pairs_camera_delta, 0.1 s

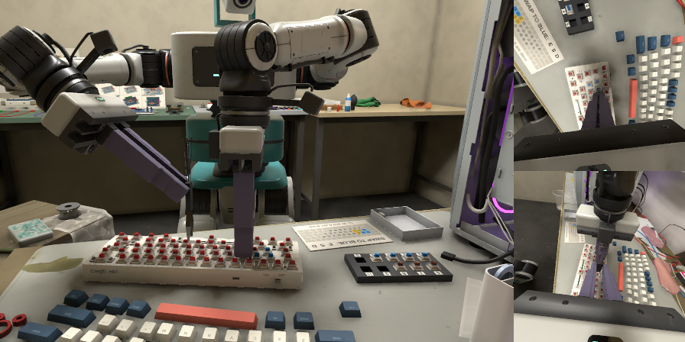R -105 23 454, 76 65 9, -5 19 -98, 14. L -18 103 464, -2 98 19, -5 19 -98, 3. Base. Camera 270, 1 -96 -27

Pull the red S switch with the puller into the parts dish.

R: position x=+0 y=+0 z=+0 grip=-14 | L: position x=+0 y=+0 z=+0 grip=+15 | base forward=+0 left=+0 turn_left=+0.0
